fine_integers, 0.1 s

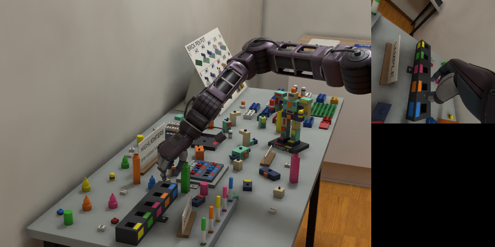R 438 -447 880, 0 -22 -98, 100 -1 0, 15, tips 12 20 104, 13 58 106, 5 37 63, -8 34 55, -18 33 50. Base. Camera 1266 611 1519, -60 -72 -35, -77 64 1
43822,-44659,87957,21113,20950,-2332,1512,1208,1997,10391,1267,5839,10560,517,3700,6285,-845,3384,5535,-1759,3264,4984,0,0,0

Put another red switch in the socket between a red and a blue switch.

44168,-44974,87565,21155,21000,-2346,1550,1221,1976,10394,1269,5884,10556,511,3704,6281,-854,3394,5499,-1725,3266,4982,3561,-2196,-30
